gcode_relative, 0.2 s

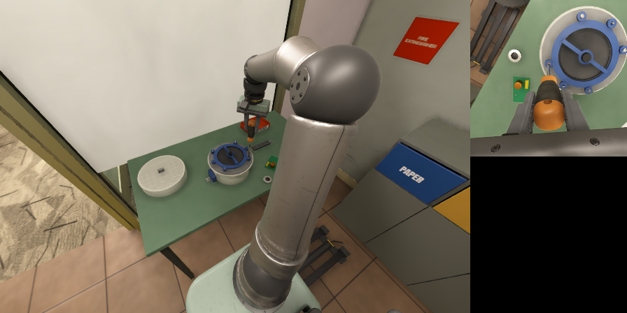R 451 -229 297, 0 0 -100, 78 63 0, 31. Base. Camera 1 110 723, 59 -34 -73, -50 -86 0

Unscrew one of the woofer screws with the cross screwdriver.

G91 G1 X-1.4 Y-0.6 Z8.4 A0.0 B0.0 C-25.2 S21.2
